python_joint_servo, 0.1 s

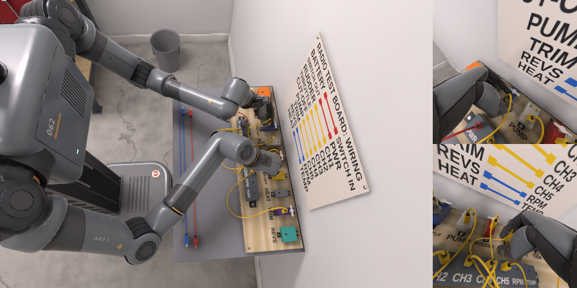R joints 32 19 -43 89 1 -76 70, 645 -60 62, 9 10 -99, 96 -29 6, 7, tips 17 30 124, 25 63 125, 6 44 75, -13 41 67. L joints 26 13 -28 88 -2 -75 109, 676 107 68, 36 -50 -79, -53 -80 27, 10, tips 17 -28 124, 25 -65 125, 6 -44 75, -13 -40 67. Torso joints 714. Base. Camera 418 -299 850, 7 38 -92, 100 -7 5
right.servo_j([0.566, 0.328, -0.750, 1.557, 0.020, -1.334, 1.230])
right.gripper.move(0.007)
right.move_thumb(0.017, 0.030, 0.124)
right.move_index(0.025, 0.063, 0.125)
right.move_middle(0.006, 0.044, 0.075)
right.move_ring(-0.013, 0.041, 0.067)
left.servo_j([0.448, 0.226, -0.489, 1.538, -0.030, -1.311, 1.898])
left.gripper.move(0.010)
left.move_thumb(0.017, -0.028, 0.124)
left.move_index(0.025, -0.065, 0.125)
left.move_middle(0.006, -0.044, 0.075)
left.move_ring(-0.013, -0.040, 0.067)
torso.move(0.714)
base.move(0.000, 0.000, 0.000)

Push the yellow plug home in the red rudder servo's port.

right.servo_j([0.603, 0.319, -0.733, 1.530, 0.045, -1.344, 1.211])
right.gripper.move(0.010)
right.move_thumb(0.016, 0.028, 0.124)
right.move_index(0.025, 0.065, 0.125)
right.move_ring(-0.013, 0.040, 0.067)
left.servo_j([0.449, 0.226, -0.488, 1.536, -0.028, -1.310, 1.897])
left.move_ring(-0.014, -0.041, 0.066)
base.move(0.000, 0.000, 0.001)
